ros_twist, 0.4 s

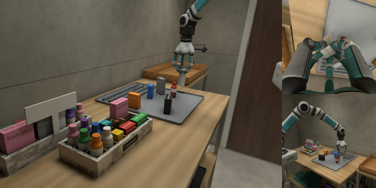R 521 -362 141, 0 0 -100, 77 63 0, 22, tips 0 -21 147, 18 -6 146, 8 16 145, -9 16 145, -20 -6 146. Base. Camera 377 707 354, 32 -89 -32, -94 -35 5

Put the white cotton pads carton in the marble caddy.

twist: {linear: {x: 0.045, y: 0.161, z: 0.119}, angular: {x: 0.00, y: 0.00, z: 0.18}}
gripper: {position: 0.007}
thumb: {thumb_x: 0.000, thumb_y: 0.000, thumb_z: 0.000}
index: {index_x: 0.000, index_y: 0.000, index_z: 0.000}
middle: {middle_x: 0.006, middle_y: -0.003, middle_z: 0.003}
ring: {ring_x: -0.006, ring_y: 0.000, ring_z: 0.003}
little: {little_x: 0.000, little_y: 0.000, little_z: 0.000}
cmd_vel: {linear: {x: 0.000, y: 0.000}, angular: {z: 0.000}}
